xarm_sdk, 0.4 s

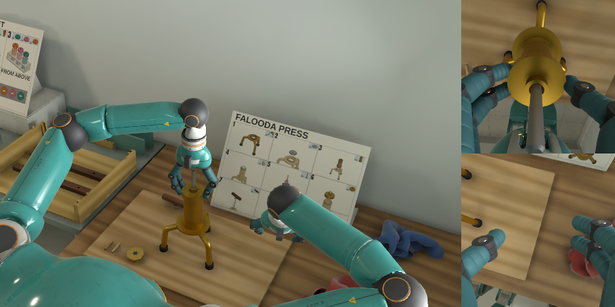R 457 -208 216, 49 17 -86, 32 -95 0, 70, tips 0 -44 146, 12 43 147, -12 43 147. L 491 39 224, 0 -1 -100, 8 -100 1, 50, tips 0 34 145, 12 -34 146, -12 -34 146. Base. Camera -485 -483 1160, 74 32 -59, 43 -90 4
right.set_servo_cartesian([457.3, -208.5, 215.9, -179.9, -31.1, 18.7])
right.set_gripper_position(469)
right.move_thumb(0.0, -44.0, 145.7)
right.move_index(11.5, 42.7, 146.8)
right.move_middle(-11.5, 42.8, 146.5)
left.set_servo_cartesian([490.5, 39.0, 224.4, 179.7, -0.2, 4.6])
left.set_gripper_position(339)
left.move_thumb(0.0, 33.5, 145.1)
left.move_index(11.5, -33.9, 146.2)
left.move_middle(-11.5, -33.8, 146.3)
base.move(0.0, 0.0, 0.0)

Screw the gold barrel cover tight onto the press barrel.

right.set_servo_cartesian([458.3, -208.3, 215.6, -179.9, -31.1, 18.7])
right.set_gripper_position(473)
right.move_thumb(0.0, -44.5, 145.5)
right.move_index(11.5, 43.1, 146.8)
right.move_middle(-11.5, 43.2, 146.5)
left.set_servo_cartesian([492.4, 39.6, 223.3, 179.5, -0.4, -36.8])
left.set_gripper_position(236)
left.move_thumb(0.0, 9.3, 138.1)
left.move_index(11.5, -12.3, 141.3)
left.move_middle(-11.5, -13.8, 142.2)
base.move(0.0, 0.2, 0.0)
